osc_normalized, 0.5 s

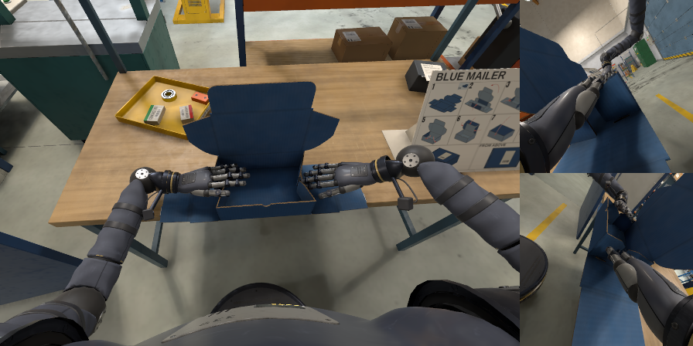R 407 -256 832, 3 11 -99, 27 96 11, 29, tips 55 104 74, 27 144 97, 7 153 102, -17 145 97, -40 123 85. L 427 67 834, -10 -66 -74, -3 75 -66, 28, tips 50 -106 75, 26 -143 97, 4 -153 102, -18 -145 97, -40 -123 85. Base. Head -5 57. Camera 116 -7 1429, 54 -5 -84, -9 -100 0

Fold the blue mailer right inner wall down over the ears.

[-0.355, -0.380, -0.085, 0.226, -0.098, -0.242, 0.38, 0.000, 0.000, 0.000, 0.000, 0.000, 0.000, 0.000, 0.000, 0.000, 0.000, 0.000, 0.000, 0.000, 0.000, 0.000, 0.000, 0.000, 0.000, 0.000, 0.000, 0.000, 0.37, 0.013, 0.005, 0.000, 0.000, 0.000, 0.000, 0.000, 0.000, 0.000, 0.000, 0.000, 0.000, -0.003, -0.011, -0.018, 0.000, 0.000, 0.000, 0.000, 0.000]
